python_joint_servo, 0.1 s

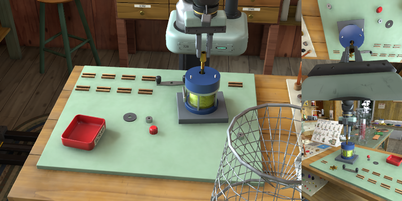R joints 17 27 32 86 -15 72 9, 575 57 209, 0 0 -100, 15 -99 0, 15. Torso joints 435. Base. Camera 1685 81 855, -79 -13 -59, -14 99 -3
arm.servo_j([0.294, 0.463, 0.562, 1.504, -0.256, 1.249, 0.155])
arm.gripper.move(0.015)
torso.move(0.435)
base.move(0.000, 0.000, 0.000)

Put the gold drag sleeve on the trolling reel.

arm.servo_j([0.291, 0.475, 0.555, 1.530, -0.263, 1.213, 0.160])
arm.gripper.move(0.010)
